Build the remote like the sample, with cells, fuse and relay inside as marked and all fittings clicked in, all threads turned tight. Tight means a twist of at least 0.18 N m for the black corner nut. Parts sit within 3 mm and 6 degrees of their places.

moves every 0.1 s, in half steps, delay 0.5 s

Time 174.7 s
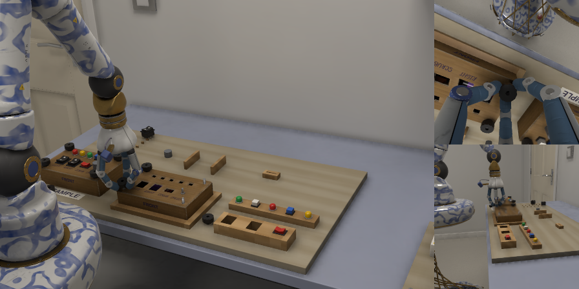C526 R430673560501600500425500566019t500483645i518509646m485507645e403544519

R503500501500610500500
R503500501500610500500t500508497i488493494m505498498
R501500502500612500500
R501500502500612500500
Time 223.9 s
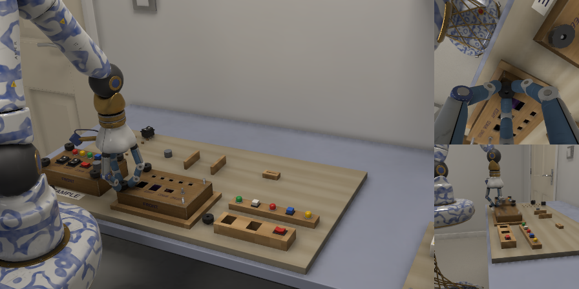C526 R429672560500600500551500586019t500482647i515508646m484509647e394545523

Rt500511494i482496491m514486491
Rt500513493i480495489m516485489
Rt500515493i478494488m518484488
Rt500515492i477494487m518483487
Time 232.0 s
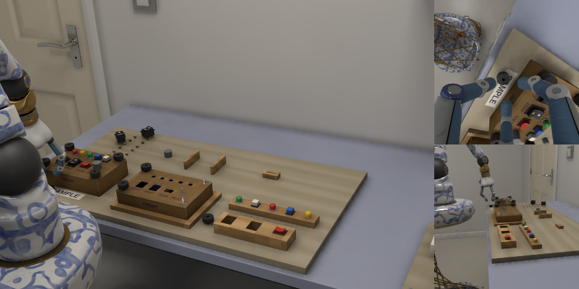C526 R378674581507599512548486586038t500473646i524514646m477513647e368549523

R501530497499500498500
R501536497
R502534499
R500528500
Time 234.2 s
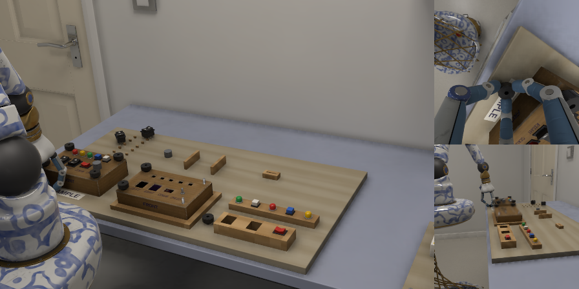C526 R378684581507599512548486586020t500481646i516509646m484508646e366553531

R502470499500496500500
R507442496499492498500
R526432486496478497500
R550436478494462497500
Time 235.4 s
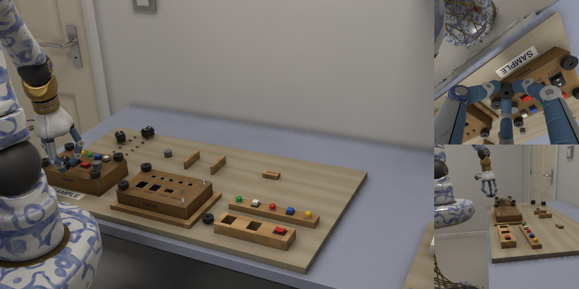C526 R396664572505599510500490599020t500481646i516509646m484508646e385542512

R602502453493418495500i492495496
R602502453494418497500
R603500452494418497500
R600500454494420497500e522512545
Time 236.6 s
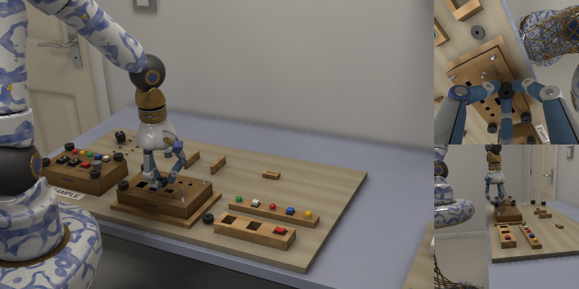C526 R455664544500600502401501488020t500481646i516508646m484509646e402544518

R505498497502496499500
R498500501
hold
hold
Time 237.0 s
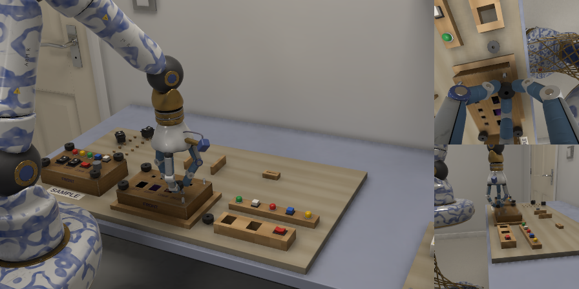C526 R463665540500600500406500465020t500481646i516508646m485509646e412544513

hold
R503512501493500508500
R504522500491500516500
R503526501493500513500
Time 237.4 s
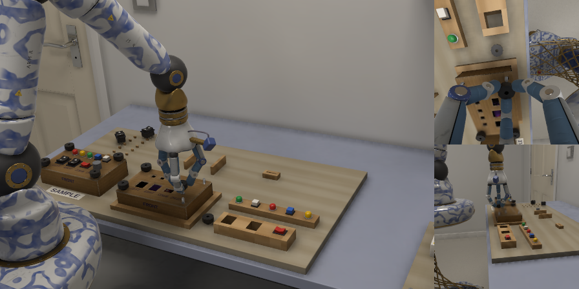C526 R465664539500600500408500462020t500481646i516508646m485509646e415544510

R500522500t500508497m509494496
R500518500
R500516500
R500512500
hold
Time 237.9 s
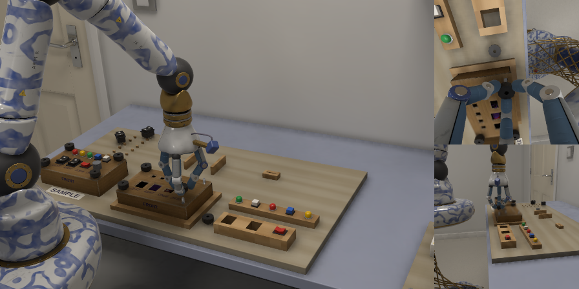C526 R465666539496600497408495462020t500481646i516508646m485509646e419546513

hold
hold
R502498499498546496500
R502498499494594494500
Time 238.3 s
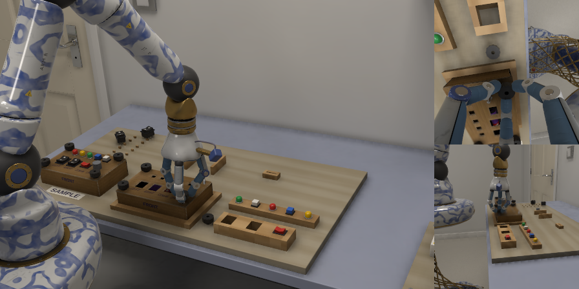C526 R465671540492600495408491462020t500482646i516509646m484509646e423548515

R500498500494610492500
R500498500494610492500
R499500498496610493500i490497496
R499500498497610495500
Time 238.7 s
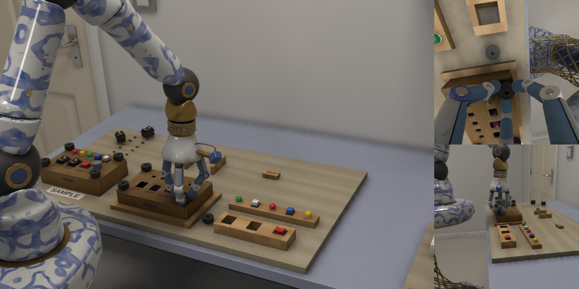C526 R465672540492600496408491462020t500482646i516508646m484509646e423548515

R502498499497612495500
R502500499497612495500
R500500500497610495500
R500500500498610496500
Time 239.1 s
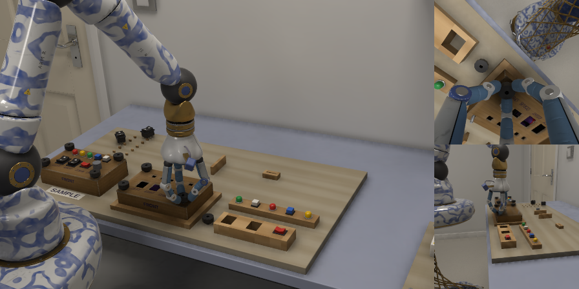C526 R465672540495600497407496537020t500482646i516508646m485509646e420548518

R500500500498612496500
R501500497498612496500
R501500497501610497500e482504521
R500500500501610497500i490497496m508492496
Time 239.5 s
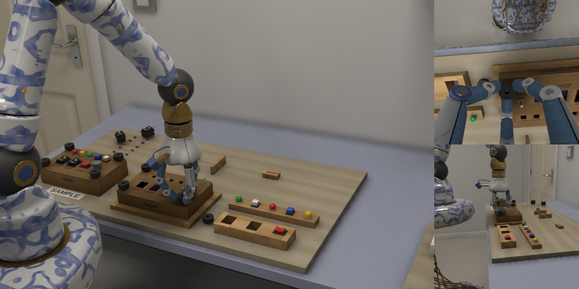C526 R465672539497600498466500594020t500482646i516508646m485509646e418548520

R500500500499612498500
R501500497500612500500
R501500497500610500500
R501500497500612500500
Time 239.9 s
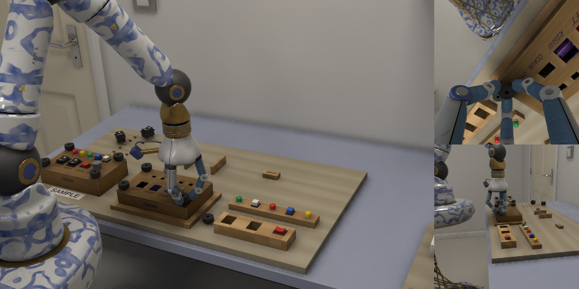C526 R465672539499600499547501588020t500482646i516508646m485509646e415548523

R500500500500612500500
R499500498500612500500i490499496m508493495e482516539
R499500498500610500500
R500500500500610500500
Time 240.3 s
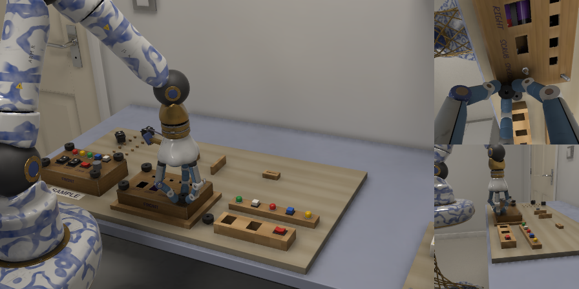C526 R465672539500600500597500524020t500482646i516508646m485508646e411549528

R499500498500610500500
R499500498500612500500
R499500498501612502500e481532549
R500500500501610502500
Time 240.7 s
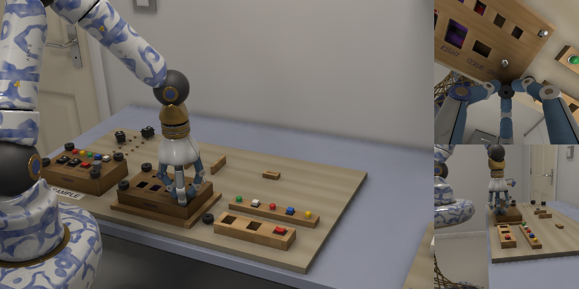C526 R465672539500600500582500443020t500481646i516508646m485508646e408552535

R500500500500610500500
R500500500500602500500
R500500500500564500500
hold
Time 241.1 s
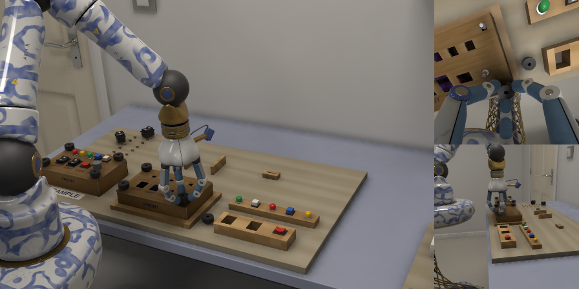C526 R465672539500600500512500401020t500481646i515508646m484508646e404556544

hold
R500500500500500500500i493497497m510494495
hold
Rt500506497i494498498m508496497
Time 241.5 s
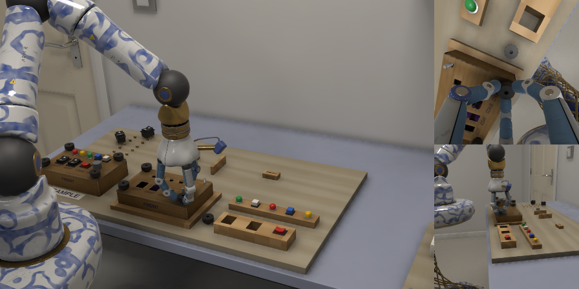C526 R465672539500600500436500423020t500482646i515509645m484508646e400564553

R500500500500506500500t500502499i498499499m503498499
R500498500500510500500t500499500i500501500m499500500
R500498500500508500500t500499500i501501500m499500500
R500498500500496500500t500498500i501501500m498500500
R500494500500454500500t500498500i502502500m498501500
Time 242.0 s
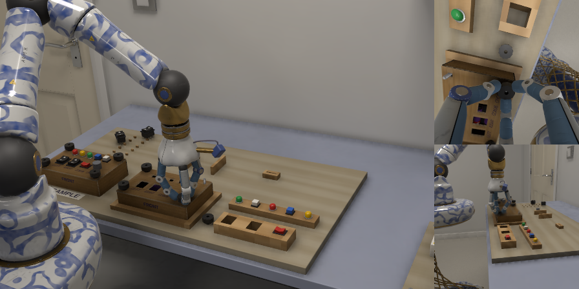C526 R465672539500600500428500430020t500482646i515509645m484508646e399565554

R500490500500410500500t500496500i503502500m496502500
R499492498500392500500
R500494500500388500500t500497500i503502500
R500496500500388500500m499502499e516472458
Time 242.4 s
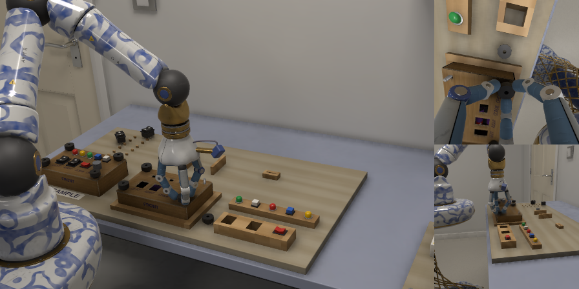C526 R465672539500600500425500434023t500480646i517509646m482509647e399565555

R502498499500390500500m500501500
R500500500500390500500m500501500
R500500500500388500500
R500500500500388500500i501500500
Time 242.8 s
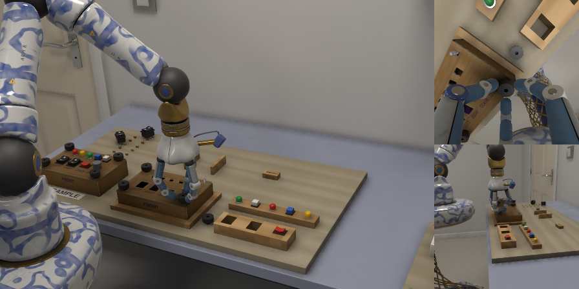C526 R465670539500600500471500404030t500477646i519511646m479511647e401559548

R500498500500390500500
R500498500500390500500
R500500500500388500500
R500500500500388500500
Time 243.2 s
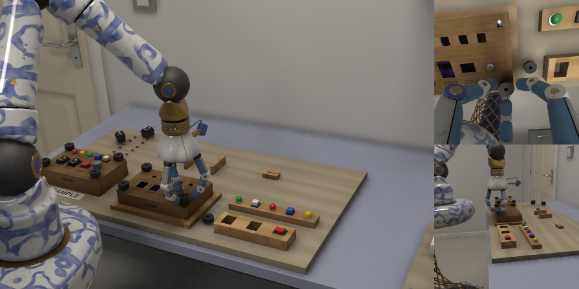C526 R465670539500600500553500415033t500475646i521512646m478512647e405553538

R500500500501390502500e511494478
R499500498501390502500
R500500500500388500500
R502498499500388500500
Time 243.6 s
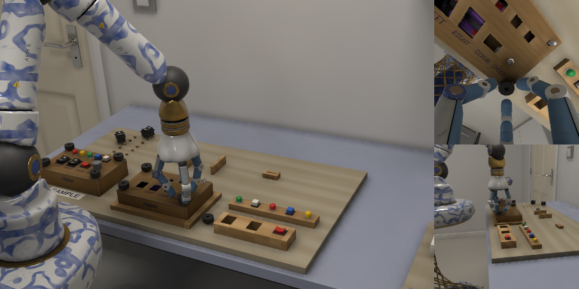C526 R465670539500600500599500483034t500475646i522512646m478512647e409549530

R500498500500390500500
R500500500500390500500
R500500500500388500500
R500500500500388500500
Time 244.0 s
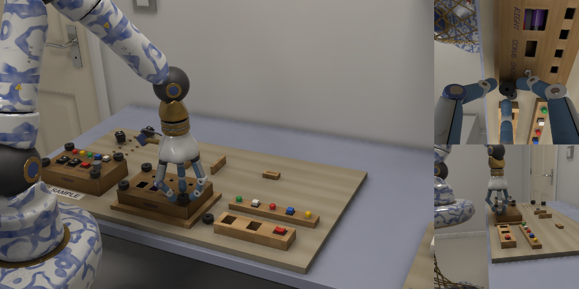C526 R465670539500600500578500563034t500475646i522512646m478512647e412548524

R500500500500388500500
R500500500500388500500
R500500500500390500500
R500502500500390500500
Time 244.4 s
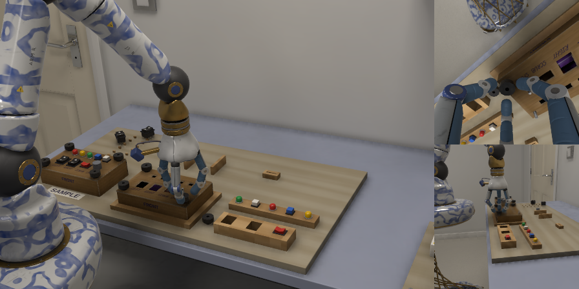C526 R465670539500600500515500599034t500475646i522512646m478512647e414547519

R500504500500388500500
R500506500500388500500e509500495
R499506498500398500500
R500504500500436500500e511500487
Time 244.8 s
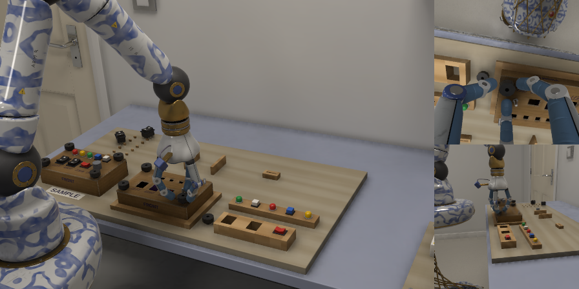C526 R465670539500600500428500569034t500475646i522512646m478512647e417547516

hold
R500500500502496499500
hold
hold
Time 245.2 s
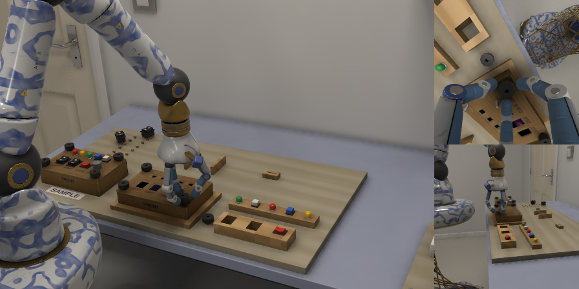C526 R465671539500600500400500491034t500475646i522512646m478512647e419547514

Rt500502500i499500500m502499500
Rt500504500i497498500m504498500
Rm504498500
Rt500504500i497498500m504498500
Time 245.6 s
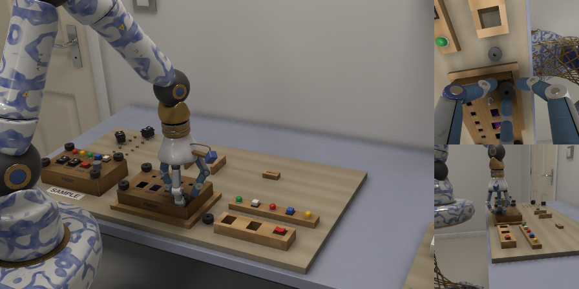C526 R465672539500600500407500463034t500475646i522512646m478512647e420547512

Rt500504500i497498500m504498500
Rt500504501i497498501m501500500
Rt500504501i497498501
R501500497t500499500i496498501
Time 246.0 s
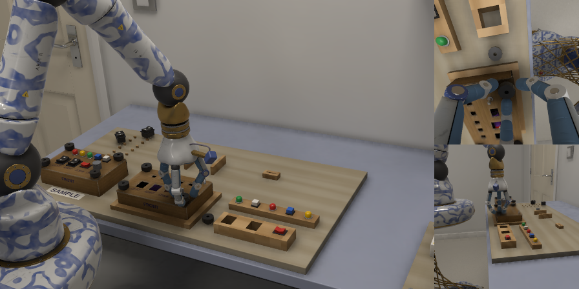C526 R465672539500600500407500463029t500478646i520512646m481511647e420547512

Rt500502499i498499499m503498499
Rt500509496i492495495m511493495
R500500500t500515493i485492491m518489490
Rt500518491i481489488m522487487
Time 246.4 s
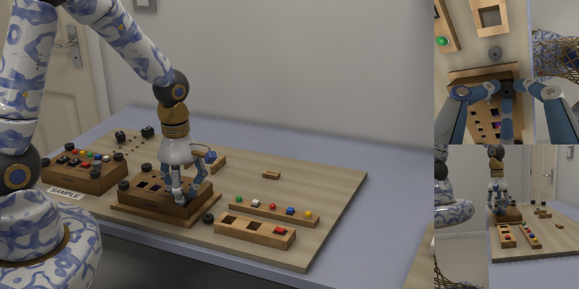C526 R465672540500600500407500463023t500482647i517510647m482511647e420547512

R500498500500508500500
R500500500500548500500i482489489e502500499
R500500500500588500500m520487488
R499500498500606500500
R500500500500610500500
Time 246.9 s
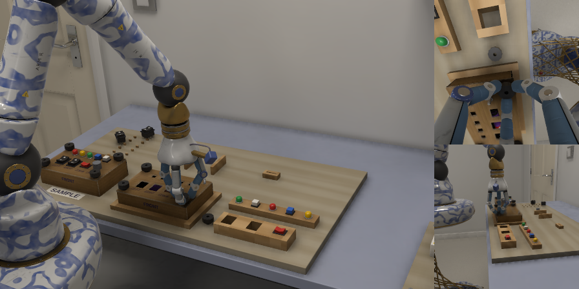C526 R465672539500600500407500463020t500483647i515509646m483510647e420547512

R500500500501612502500
R502500499501612502500
R502500499498612501500
R500500500498610501500
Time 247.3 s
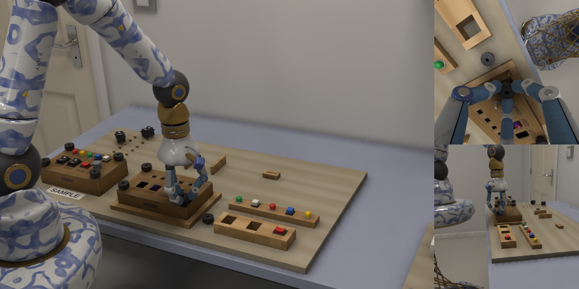C526 R465672539500600500400500507019t500483646i515508646m484510646e420547512

R500500500500610500500m519485488
R502500499500610500500
R502500499500612500500
R502500499500612500500
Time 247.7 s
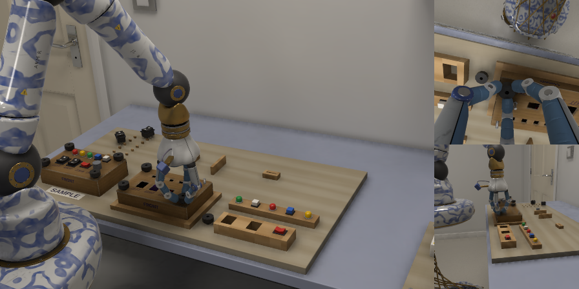C526 R465672539500600501431499573019t500484646i515508646m484511646e419547515

R500500500500610500500
R500500500500610500500e486504525
R502500499500612500500
R502500499500610500500i479490489m517486489
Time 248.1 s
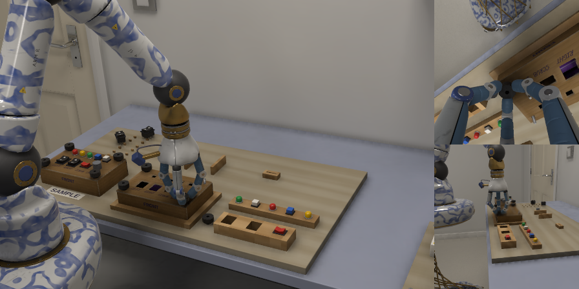C526 R465672539500600500508500600019t500484646i516508646m485510646e417547518

R502500499500610500500
R502500499500612500500
R502500499500612500500
R502500499500610500500
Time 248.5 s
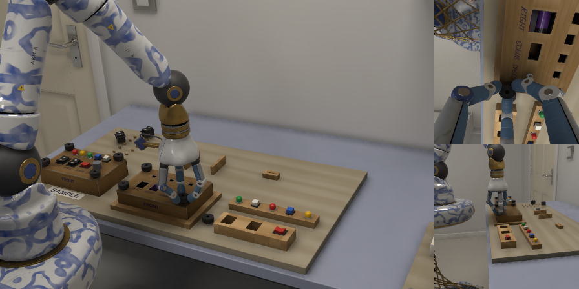C526 R465672539500600500586500551019t500483646i516508646m485510646e414548523

R501500497498610501500e481514537
R499500498498610501500
R499500498500610500500
R501502497500612500500
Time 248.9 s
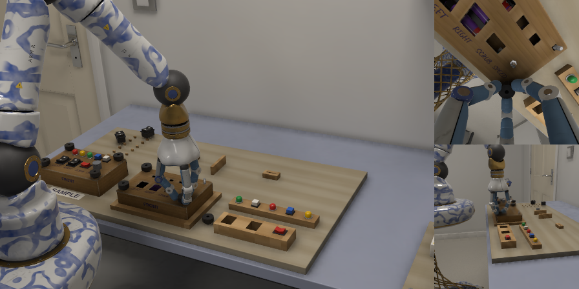C526 R465672539500600500595500470019t500483647i516508646m485509646e412549528

R499502498498612501500
R499500498498610501500i481491489
R499500498500610500500
R499500498500602500500e478532548
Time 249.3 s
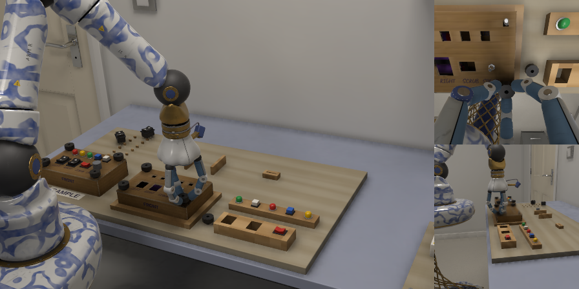C526 R465672539500600500542500409019t500483647i515508646m484509646e408552535

R500500500498564501500
hold
hold
R500500500500500500500
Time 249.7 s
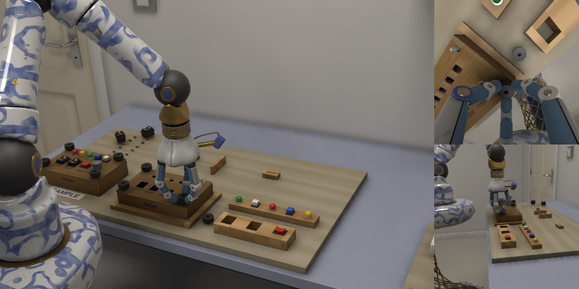C526 R465672539500600500460500409019t500483647i515508646m484509646e404556543

Rt500513494i486492492m514490492
R499500498500506500500t500504498i495497498m505496498
R499500498500510500500t500499500i501500500m499500500
Rt500499500i501501500m499500500
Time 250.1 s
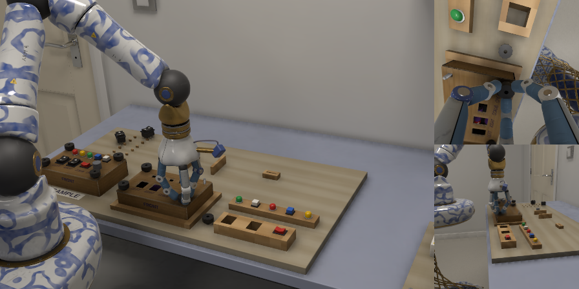C526 R465672539500600500428500431019t500483647i515508646m484509646e401561550

R500498500500496500500t500499500i501501500m499501500
R500494500500454500500t500498500i501502500m498501500
R500492500500410500500t500495500i505503500m495503500
R500494500500392500500t500495500i506504500m496502500
R500496500500390500500i504503500
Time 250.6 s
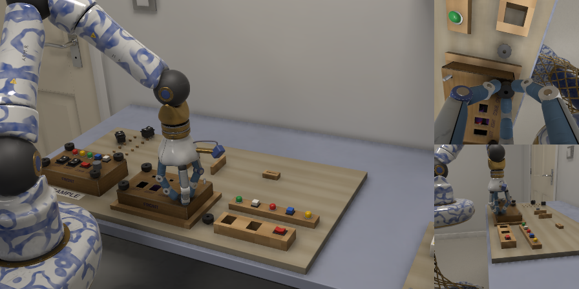C526 R465672539500600500425500434021t500481647i516508646m483509647e401561550

R500496500500388500500i502501500
R502498499500388500500m500501500
R500500500500390500500
R500500500502390499500
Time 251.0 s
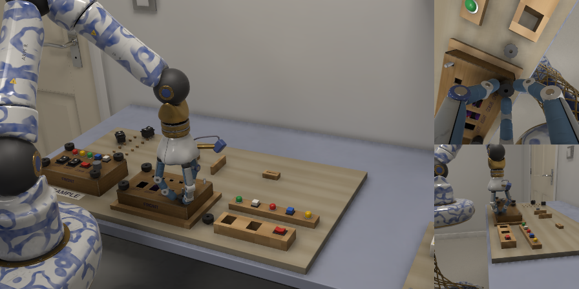C526 R465671539500600500451500413027t500478647i518510647m480511647e402558546

R500498500502388499500
R500498500500388500500
R500500500500390500500
R500500500500390500500
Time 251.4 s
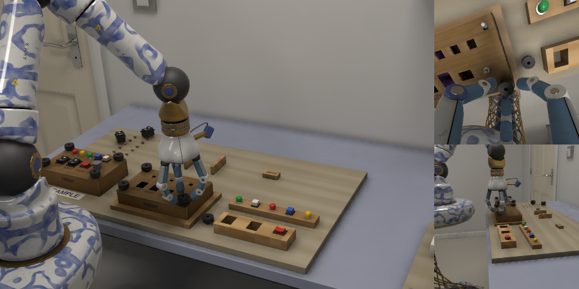C526 R465670539500600500533500406035t500475647i522513647m478512647e406552536

R500500500500388500500
R500500500500388500500
R500500500498390501500
R500498500498390501500
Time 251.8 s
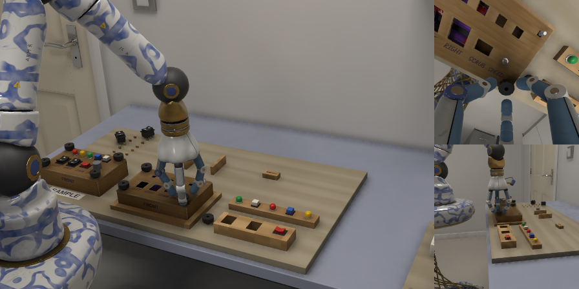C526 R465670539500600500593500463035t500475647i522512647m478513647e410549528

R500498500500388500500
R500500500500388500500
R500500500500390500500e506500490
R502500499500390500500
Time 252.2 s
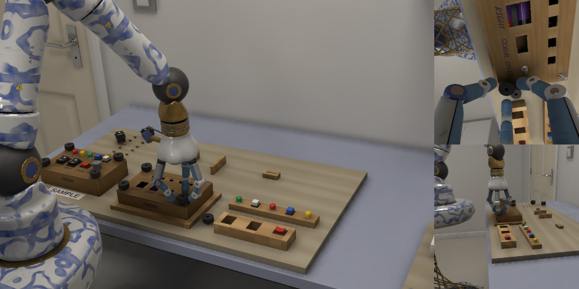C526 R465670539500600500589500545035t500475647i522512647m478513647e413547522

R499500498500388500500
R500500500500388500500
R500500500500388500500
R500500500500388500500
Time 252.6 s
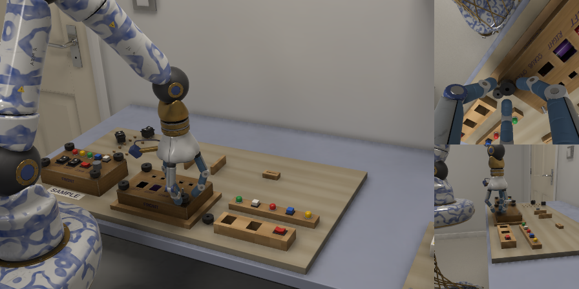C526 R465670539500600500526500597035t500475647i522512647m478513647e415547518

R500502500500390500500
R500504500500390500500
R500506500500388500500
R500506500500396500500
